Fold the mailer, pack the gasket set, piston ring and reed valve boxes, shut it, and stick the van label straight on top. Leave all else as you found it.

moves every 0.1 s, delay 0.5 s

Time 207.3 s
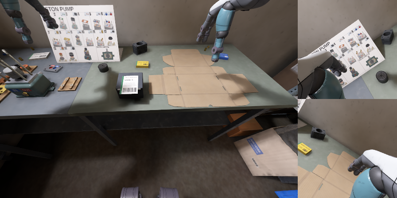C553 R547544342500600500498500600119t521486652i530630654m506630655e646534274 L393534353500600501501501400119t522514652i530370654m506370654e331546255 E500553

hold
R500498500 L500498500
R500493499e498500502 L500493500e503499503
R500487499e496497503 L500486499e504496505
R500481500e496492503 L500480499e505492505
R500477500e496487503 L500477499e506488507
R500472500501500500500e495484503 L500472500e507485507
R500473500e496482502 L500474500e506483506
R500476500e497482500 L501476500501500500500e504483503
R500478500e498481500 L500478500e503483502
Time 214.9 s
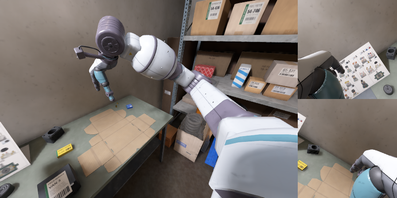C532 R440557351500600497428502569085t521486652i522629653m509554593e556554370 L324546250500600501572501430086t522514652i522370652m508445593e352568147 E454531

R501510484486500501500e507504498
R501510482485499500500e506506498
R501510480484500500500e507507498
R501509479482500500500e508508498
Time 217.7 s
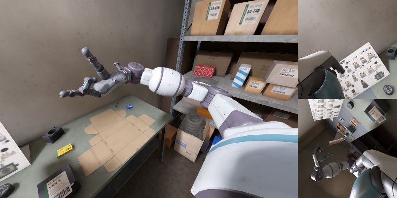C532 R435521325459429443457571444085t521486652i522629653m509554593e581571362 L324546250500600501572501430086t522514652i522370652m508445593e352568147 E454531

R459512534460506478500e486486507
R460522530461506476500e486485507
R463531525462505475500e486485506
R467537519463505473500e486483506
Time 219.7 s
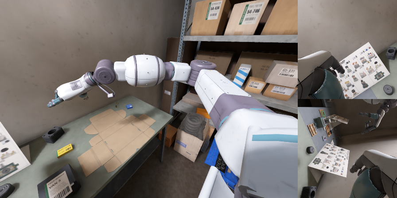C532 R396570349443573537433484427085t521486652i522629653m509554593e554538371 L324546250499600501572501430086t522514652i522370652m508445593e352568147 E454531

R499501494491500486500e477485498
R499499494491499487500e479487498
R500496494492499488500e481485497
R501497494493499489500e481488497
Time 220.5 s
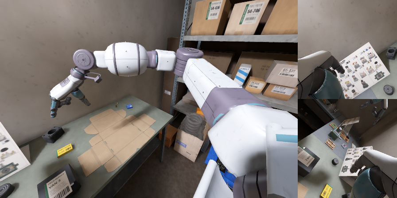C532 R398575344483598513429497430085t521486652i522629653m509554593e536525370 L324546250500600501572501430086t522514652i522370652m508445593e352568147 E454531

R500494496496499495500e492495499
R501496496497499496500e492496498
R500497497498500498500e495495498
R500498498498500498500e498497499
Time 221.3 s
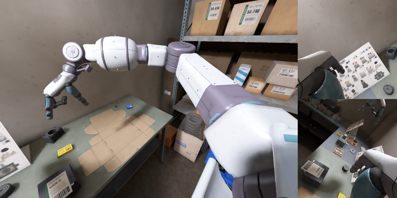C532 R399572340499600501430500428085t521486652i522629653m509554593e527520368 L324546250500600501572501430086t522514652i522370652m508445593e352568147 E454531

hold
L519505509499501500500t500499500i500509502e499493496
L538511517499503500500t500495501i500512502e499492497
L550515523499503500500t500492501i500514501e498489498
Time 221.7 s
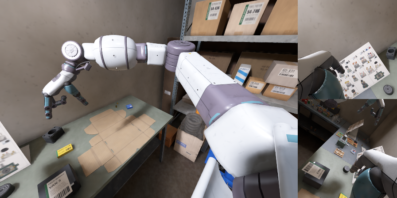C532 R399572340500600500430500428085t521486652i522629653m509554593e527520368 L324546250500600501572501430086t522514652i522370652m508445593e352568147 E454531

L551514523500503499500t500490501i500511500e497495506
L550515523500503499500t500490500i500510500e497499513
L549515523500503499500t500490500i500510499e496495514
L549515523499503499500t500489500i500511494e495494516
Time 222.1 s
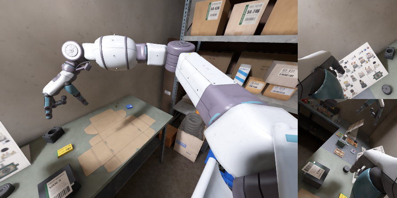C532 R399572340500600500430500428085t521486652i522629653m509554593e527520368 L331548253499600500571500429080t522512652i522378654m508445593e352566146 E454531

L549516522499503499500t499489500i501511488e495498522
L550514523500504499500t500490497i502510484e496494525
L549514523500503499500t501489491i503509487e495492525
L549515522499503498500t502489484i501503493e495486525
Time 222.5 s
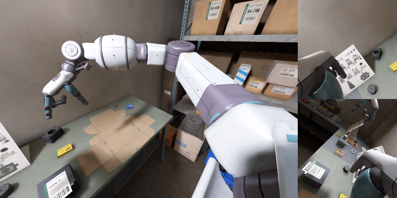C532 R399571340500600500430500428085t521486652i522629653m509554593e527519368 L351554262499600500568500426060t522499653i522392654m508445593e351564150 E454531

L549515522499503498500t502490483i501502497e495491531
L549513523500503499500t501496490e496488533
L550516523500503499500t500496495e497490537
L549514522500503499500t499498502i500504499m500500499e498483536
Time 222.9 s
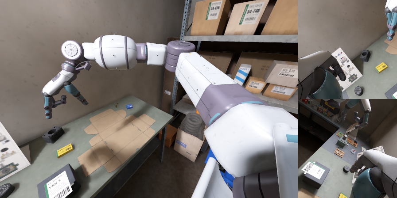C532 R399571340500600500430500428085t521486652i522629653m509554593e526520368 L371560271500600499564499424039t522486650i524407638m508445593e349561159 E454531

L549515522499504499500t500501500i500501500m500501500e499484539
L549514522t501500500m500501500e501480542
L549514523499503499500t501496498i500503500m500500499e503481546
L549514523500503499500t501500498i500499500m500499500e505486547
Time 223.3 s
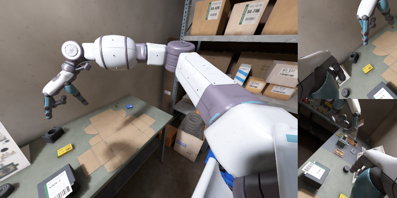C532 R399571340500600500430500428085t521486652i522629653m509554593e527520368 L391566280501600498561497421029t524476635i525409635m508445593e347557173 E454531

L546514521500503499500t500499498i500501500e507482544
L530508513t500501499i500497500m500500501e505483527
L512503505
hold
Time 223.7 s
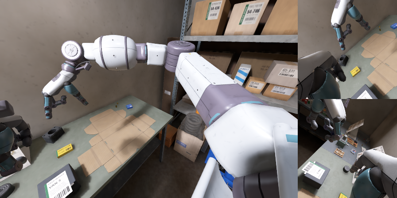C532 R399571340500600500430500428085t521486652i522629653m509554593e526520368 L410572289502600496558496419026t524475635i525411635m509446593e348549190 E454531

hold
hold
hold
hold
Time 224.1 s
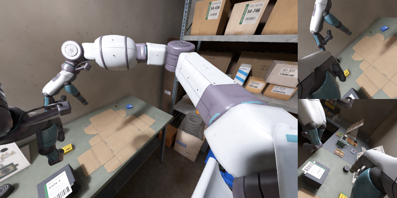C532 R399571340500600500430500428085t521486652i522629653m509554593e526520367 L423576295502600496556495417026t524474633i525410635m508446593e350543202 E454531

hold
hold
hold
hold
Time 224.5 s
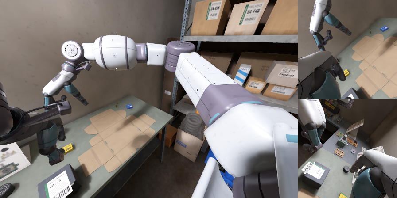C532 R399571340500600500430500428085t521486652i522629653m509554593e527520368 L423576295503600496556495417026t524474633i525409635m508446593e350544202 E454531

L500500501 B500498500
B500494500
B500490500
B500485500
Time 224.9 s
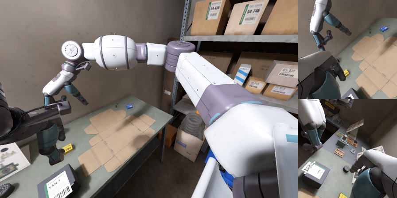C532 R399571340500600500430500428085t521486652i522629653m509554593e527520368 L423576295503600496556495417026t524474633i525409635m508446593e350544202 E454531

B500481501
B500477501
B500474501
B500471500
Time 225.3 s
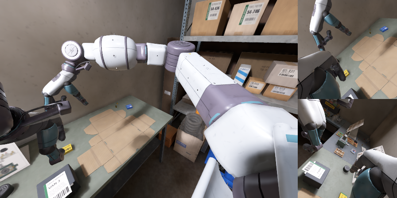C532 R399571340500600500430500428085t521486652i522629653m509554593e527520368 L423576295503600496556495417026t524474633i525409635m508446593e350544203 E454531

B500468501
B500466501
B500463501
B499462501
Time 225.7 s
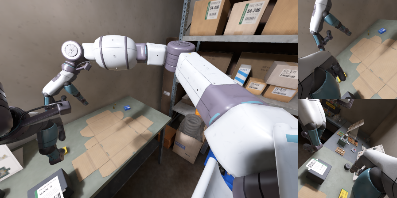C532 R399571340500600500430500428085t521486652i522629653m509554593e527520368 L423576295503600496556495417026t524474633i525409635m508446593e350544203 E454531

B499460501
B500459501
B500458501
B500458501
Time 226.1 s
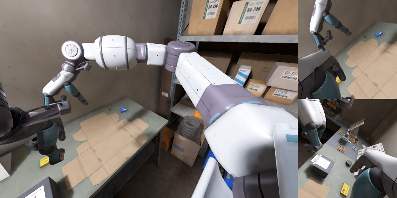C532 R399571340500600500430500428085t521486652i522629653m509554593e527520368 L423576295503600496556495417026t524474633i525409635m508446593e350544203 E454531

B500459501
B500460501
B500461501
B500462501
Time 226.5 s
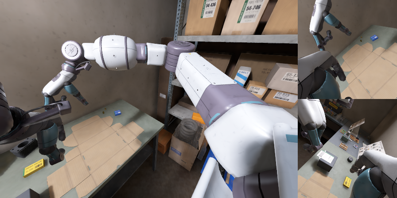C532 R399571340500600500430500428085t521486652i522629653m509554593e526520368 L423576295503600496556495417026t524474633i525409635m508446593e350544203 E454531

B500464501
B500467501
B500469501
B500473501
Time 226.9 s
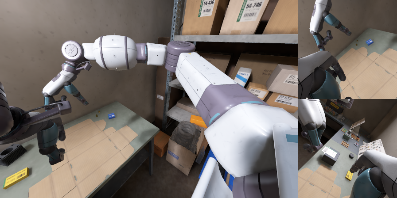C532 R399571340500600500430500428085t521486652i522629653m509554593e527520368 L423576295503600496556495417026t524474633i525409635m508446593e350544202 E454531

B500476501
B500480500
B500483500
B499488500
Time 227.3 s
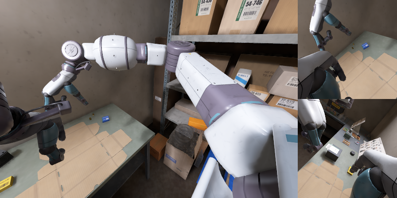C532 R399571340500600500430500428085t521486652i522629653m509554593e526520368 L423576295502600496556495417026t524474633i525409635m508446593e350544202 E454531

B500492501
hold
hold
hold
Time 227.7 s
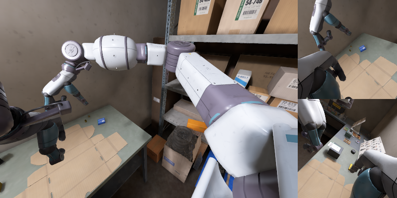C532 R399571340500600500430500428085t521486652i522629653m509554593e526520368 L423576295502600496556495417026t524474633i525409635m508446593e350544202 E454531

hold
hold
hold
E501500
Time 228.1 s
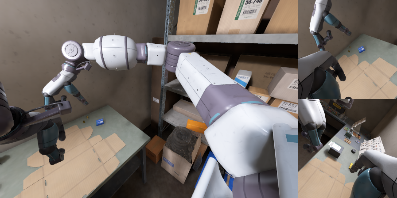C532 R399571340500600500430500428085t521486652i522629653m509554593e526520368 L423576295502600496556495417026t524474633i525409635m508446593e350544202 E454531

E514500
E541501
E576502
E609504
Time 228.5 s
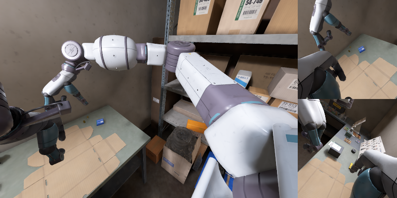C532 R399571340500600500430500428085t521486652i522629653m509554593e526520368 L423576295503600496556495417026t524474633i525409635m508446593e350544202 E454531

E629504
E631504
E615504
E583503
